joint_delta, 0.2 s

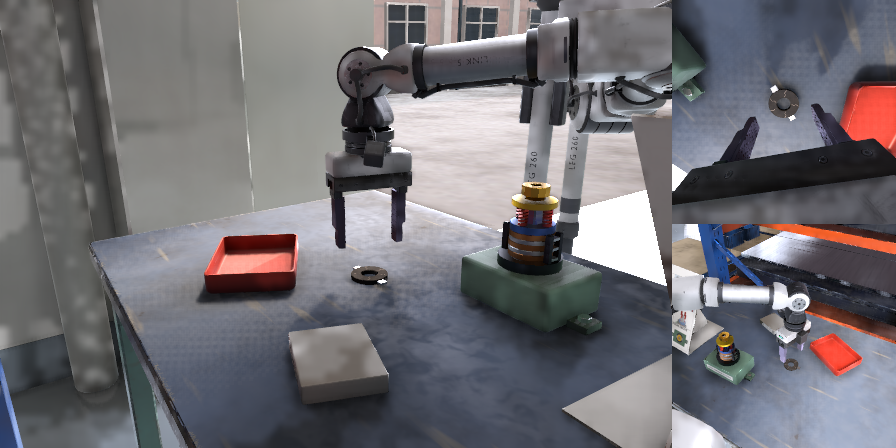R joints -32 105 92 105 76 85 52, 696 -179 67, 0 0 -100, 83 -56 0, 74. Torso joints 564. Base. Camera 1257 249 311, -72 -63 -30, -65 76 -3

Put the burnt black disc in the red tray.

R502493524505513478407500 B500500500
